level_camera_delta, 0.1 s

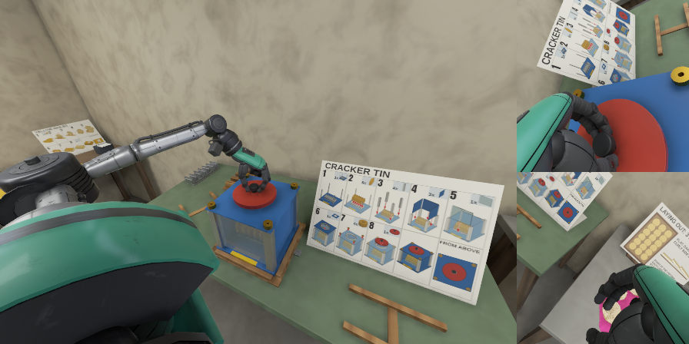R 478 272 -187, -1 100 1, 38 -1 93, 31, tips 15 24 124, 23 70 125, 7 70 125, -10 40 66, -22 39 59. L -41 325 488, -7 100 1, -100 -7 -2, 20, tips 15 -27 124, 23 -62 123, 6 -62 123, -11 -43 55, -22 -42 51. Base. Head 52 25. Camera 556, -4 48 87, 100 9 0

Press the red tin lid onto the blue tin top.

R500500502500500500500t500500500r500500500l500500499 L499506500500500502485t501486496i500503500m500501500r500500500l500500500 B500500500 E500500
